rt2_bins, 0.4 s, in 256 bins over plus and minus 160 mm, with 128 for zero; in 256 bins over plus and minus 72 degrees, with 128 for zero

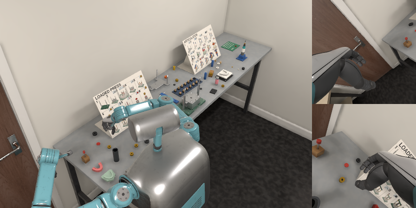R 544 -94 142, 0 0 -100, 100 1 0, 35, tips 15 22 124, 24 72 125, 6 72 125. L 430 351 297, 0 0 -100, -100 -1 0, 63, tips 15 -7 125, 21 -85 125, 4 -86 125. Base. Camera -486 631 1388, 51 -57 -64, -74 -67 0

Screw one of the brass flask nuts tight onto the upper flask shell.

0 129 138 85 128 128 129 161 128 128 128 128 128 128 128 128 128 128 128 128 128 128 128 86 128 128 128 128 128 128 128 128 128 128 128 128
